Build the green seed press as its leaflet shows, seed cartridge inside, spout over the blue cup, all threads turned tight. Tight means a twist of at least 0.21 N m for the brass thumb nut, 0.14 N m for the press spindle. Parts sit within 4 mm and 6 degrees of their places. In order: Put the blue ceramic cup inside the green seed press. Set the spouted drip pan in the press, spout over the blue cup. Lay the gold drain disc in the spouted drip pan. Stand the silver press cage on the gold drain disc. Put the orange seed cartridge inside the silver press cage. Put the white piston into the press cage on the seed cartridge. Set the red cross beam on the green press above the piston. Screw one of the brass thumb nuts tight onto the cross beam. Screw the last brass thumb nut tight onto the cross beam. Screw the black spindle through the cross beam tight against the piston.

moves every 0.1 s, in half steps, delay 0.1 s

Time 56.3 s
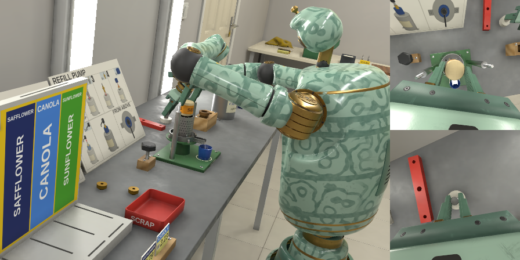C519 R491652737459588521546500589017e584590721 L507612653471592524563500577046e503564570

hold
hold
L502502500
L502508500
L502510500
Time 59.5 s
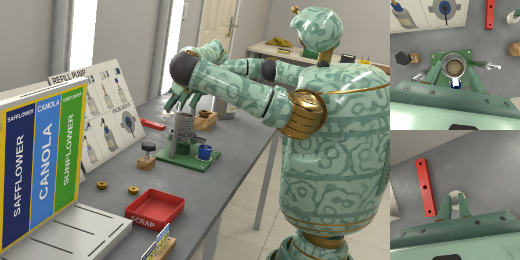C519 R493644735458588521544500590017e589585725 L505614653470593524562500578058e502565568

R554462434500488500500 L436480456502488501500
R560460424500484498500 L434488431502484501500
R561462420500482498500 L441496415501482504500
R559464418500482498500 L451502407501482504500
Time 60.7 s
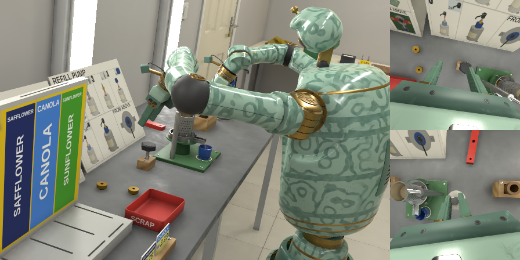C519 R524620682453588503506500600017e601569730 L476618598461591515535499594058e509573515

R514460402500482500500 L486526415
R500462405500484500500 L488522431
R485470421500488500500 L492516448
R475480438498492500500 L495512462
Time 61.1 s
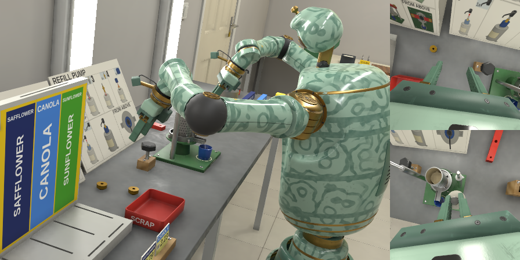C519 R526612662453588497494500600017e590563722 L473623581461591515535499594058e517577503

R474488459498494500500 L497506480
R478494476 L501500494
R485496489
R492498494
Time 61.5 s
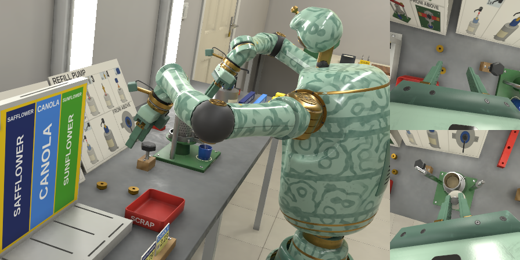C519 R520610654454588495490500600017e584562717 L472624577461591515535500594058e519578501

hold
hold
hold
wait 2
R485500497
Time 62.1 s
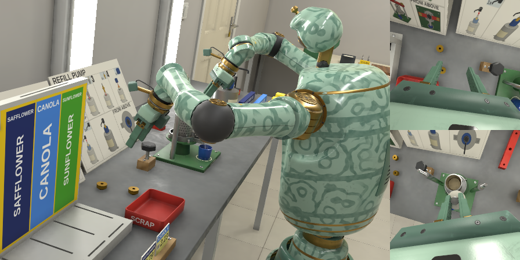C519 R520610653453588495490500600017e583562717 L472624577461591515535500594058e519578501

R470504497
R461506493
R455506492
R459506493499502502500
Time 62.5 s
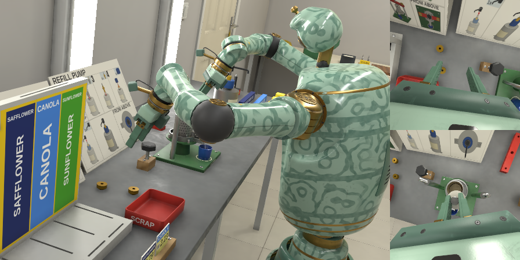C519 R511611652454589495490500600017e579563713 L472624577461591515535500594058e519578501

R470508495
R481510498
R489510498
R498506499
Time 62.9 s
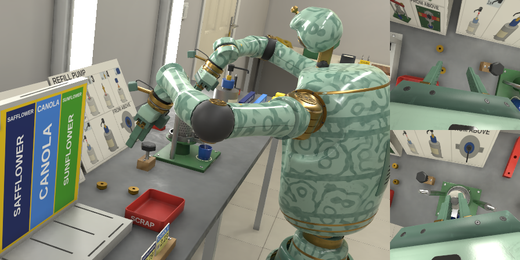C519 R506614652453588495491501600017e576565711 L472624577461591515535500594058e519578501

hold
hold
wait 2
R500502500
R500506500
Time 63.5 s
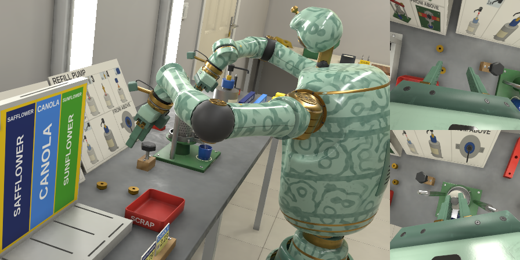C519 R506614652453588495491501600017e576566711 L472624577461591515535500594058e519578501

R502508500
R502510500
R502510500
R502510500
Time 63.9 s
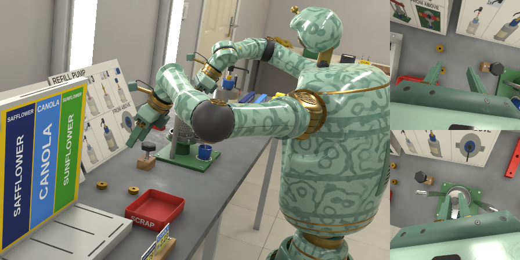C519 R506617652453588495491501600017e576567712 L472624577461591515535500594058e519578501

R500508500
R500508500
R502508500
R502510500
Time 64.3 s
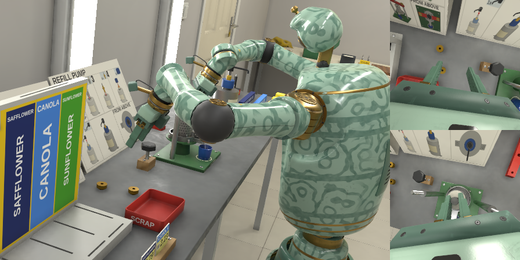C519 R506619652453588495491501600017e576568712 L472624577461591515535500594058e519578501

R502510500
R502510500
R502510500
R502510500
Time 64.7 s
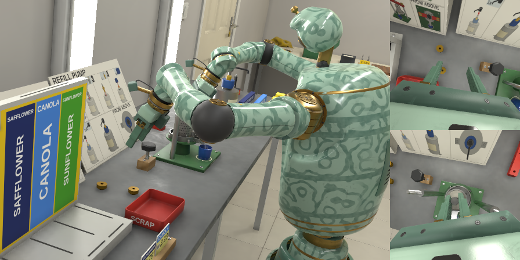C519 R506621652453588495491501600017e576570712 L472624577461591515535500594058e519578501

R500508500
R500498500
hold
hold
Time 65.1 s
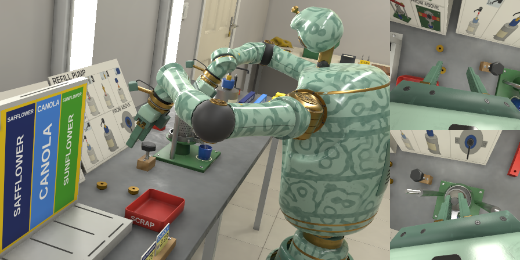C519 R506622652453588495491501600017e576570712 L472624577461591515535500594058e519578501

hold
hold
hold
R502500500500500500521
hold
